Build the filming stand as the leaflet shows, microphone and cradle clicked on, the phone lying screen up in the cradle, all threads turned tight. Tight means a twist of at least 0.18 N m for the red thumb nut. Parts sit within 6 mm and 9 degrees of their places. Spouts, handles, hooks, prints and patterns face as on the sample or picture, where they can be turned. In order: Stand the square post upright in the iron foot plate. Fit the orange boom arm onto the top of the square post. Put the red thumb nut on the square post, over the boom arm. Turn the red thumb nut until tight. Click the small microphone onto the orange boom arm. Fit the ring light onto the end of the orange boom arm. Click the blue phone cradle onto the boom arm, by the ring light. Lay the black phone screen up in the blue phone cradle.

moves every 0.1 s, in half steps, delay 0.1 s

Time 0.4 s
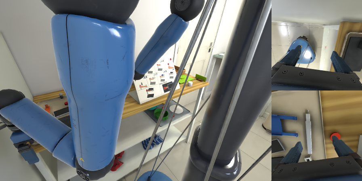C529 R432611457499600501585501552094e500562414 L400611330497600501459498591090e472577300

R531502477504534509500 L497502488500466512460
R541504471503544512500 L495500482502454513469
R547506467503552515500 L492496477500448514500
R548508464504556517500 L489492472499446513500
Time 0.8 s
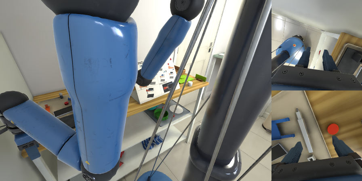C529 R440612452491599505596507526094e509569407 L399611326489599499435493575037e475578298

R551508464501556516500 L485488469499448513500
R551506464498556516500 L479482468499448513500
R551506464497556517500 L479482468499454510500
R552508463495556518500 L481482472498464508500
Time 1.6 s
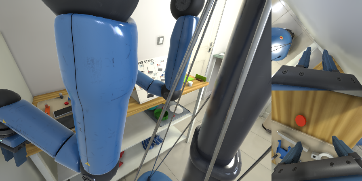C529 R465615434474595516574531440094e546579384 L393605315479597488406483528037e475578298

R560508461487554516500 L500500500
R562508459485554514500
R564508458484556513500
R564508458484556513500
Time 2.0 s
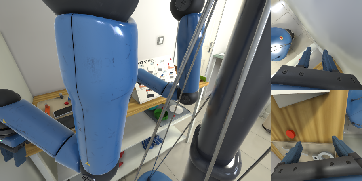C529 R478617425471594518539529412094e562576373 L393605316479597488406483529037e475578298

R565508457483556514500
R567508456483554514500
R566510454483554511500
R566510454483556511500
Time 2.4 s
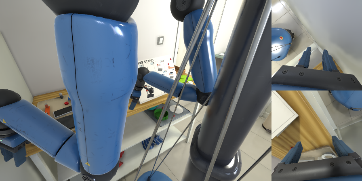C529 R491618417469593519502520402094e575571366 L393605315479597488406483529037e475578298

R565508457483554511500
R564508458482550509500 L500500500
R557508463484544508500
R545506470487536506500
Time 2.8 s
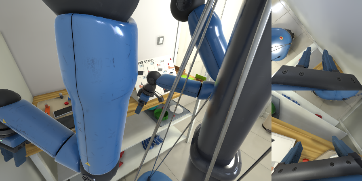C529 R506620406469593519459505409094e595559358 L393605315479597488406483529037e475578298

R532504479492524503500
R518502488495514503500
R510502493497508502500
hold
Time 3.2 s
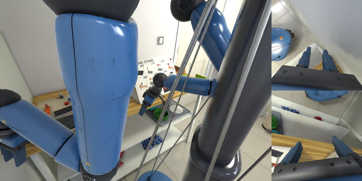C529 R511621403470593519447500415094e600554357 L393605316479597488406483529037e475578298

hold
hold
B500498498
B501491493
B501482485
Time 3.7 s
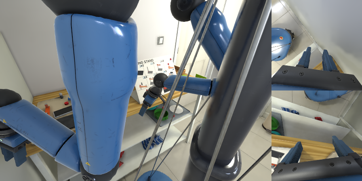C529 R512621404470594519447500415094e600554357 L393605316479597488406483529037e475578298

B502473478
B502465471
B502457465
B502452460
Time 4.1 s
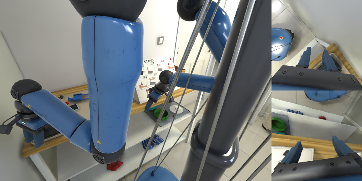C529 R526621418472594522439500420094e610554364 L400606342478597490409483537037e480578317

B502448457
B502445454
B502442452
B502442451
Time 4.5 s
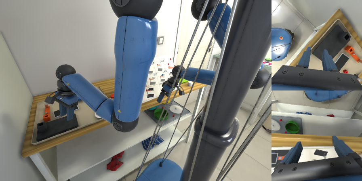C529 R548621437475594525430500428094e623554372 L413605376477597493414483548037e489578338

B502443452
B502445454
B502448456
B502453460
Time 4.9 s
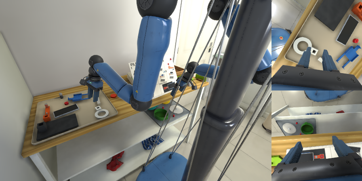C529 R581621457479594528420500441094e646554381 L438605419476597496423483561037e508578371

R498498496 B502459466
B502466472
B501474478
B501483485
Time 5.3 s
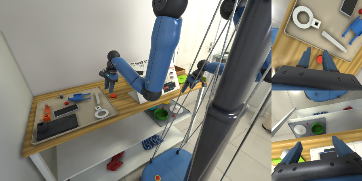C529 R598621465481594530415500447094e656554383 L453605439475597498428483568037e517578384

B501491492
hold
hold
hold
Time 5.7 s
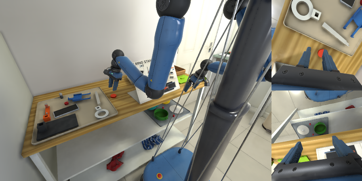C529 R603621466482594530414500449094e660554384 L457605443475597499430483569037e521578389

hold
hold
B500500500
R502504501 L502504501
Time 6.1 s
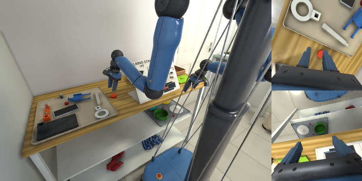C529 R602621466482594530414500449094e660554384 L456605443475597499430483569037e521578389

R498514499e500516500 L498516499e500516500
R497524498e502526501 L497524498e500526500
R498520499e502524501 L498520499e499524502
hold
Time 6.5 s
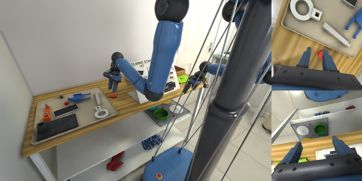C529 R602625466482594530414500449094e660558384 L456609443476597499430483569037e521582389

hold
hold
hold
R500500500
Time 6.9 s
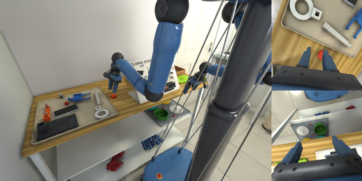C529 R602625466482594530414500449094e660559384 L456609443475597499430483569037e521582389

L497500501
L491502504500496500500
L480502507498490499500
L463504513497484498500
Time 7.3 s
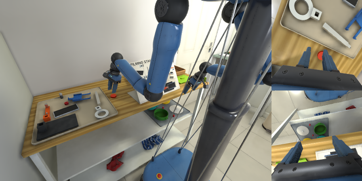C529 R602625466482594530414500449094e659559384 L454610444476597498427483567037e519582391

L447508521495478497500
L433510526495472497500
L423512530493466496500
L422512529493464496500
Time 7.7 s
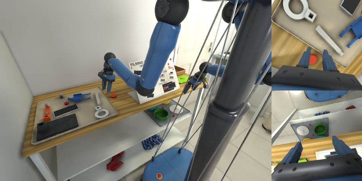C529 R602625466482594530414500449094e659559384 L440612449480597489415488551037e507577402

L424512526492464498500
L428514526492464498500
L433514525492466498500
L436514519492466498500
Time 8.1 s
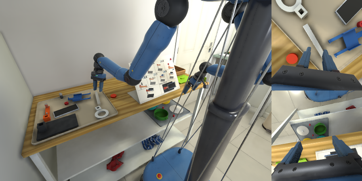C529 R602625466482594530414500449094e659559384 L424616455487597478404493526037e491566415

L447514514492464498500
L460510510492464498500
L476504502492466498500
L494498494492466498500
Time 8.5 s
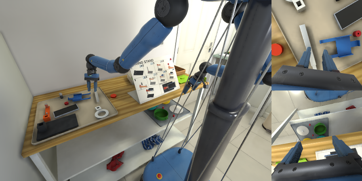C529 R602625466482594530414500449094e659559384 L415618457496595469400496500037e478552424

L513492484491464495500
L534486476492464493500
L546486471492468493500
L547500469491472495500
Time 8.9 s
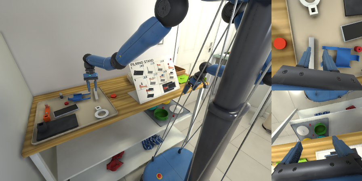C529 R602625466482594530414500449094e659559384 L421615452509593464404499474037e477552423

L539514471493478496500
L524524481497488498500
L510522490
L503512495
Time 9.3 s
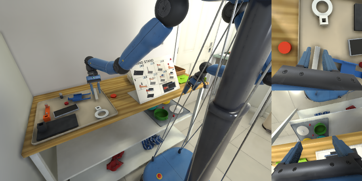C529 R602625466482594530414500449094e659559384 L426619448514591462407499463037e480556420

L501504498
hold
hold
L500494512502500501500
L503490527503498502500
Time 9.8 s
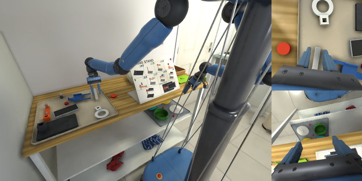C529 R602625466482594530414500449094e659559384 L427620448514591462407500464037e480557420

L509484549507498504500
L516480566509498505500
L520478575507494504500
L522480572503492504500
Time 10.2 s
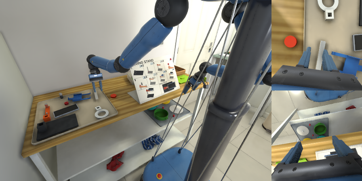C529 R602625466482594530414500449094e659559384 L429616460512594467408499462037e480553426

L518486554501492503500
L512492532501494503500
L505496512
hold
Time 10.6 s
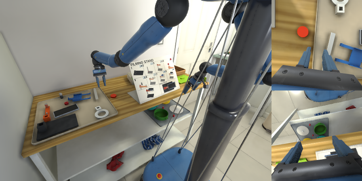C529 R602625466482594530414500449094e659559384 L432614470512594468410497457037e480549431

L501500498
hold
hold
B500506500
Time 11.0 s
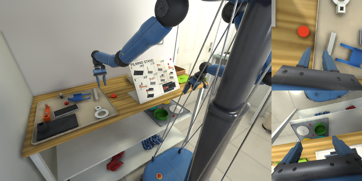C529 R602625466482594530414500449094e659559384 L433614470512594468410497457037e480549431

B500516500
B500528500
B500538500
L490504494 B501545501
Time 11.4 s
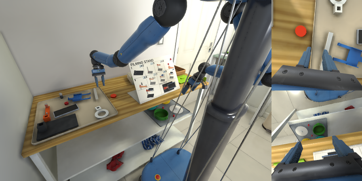C529 R596626462481594530414499449094e650559379 L427613466511594468410496457037e471549426

B501550501
B500551500
B500550500
B500545500
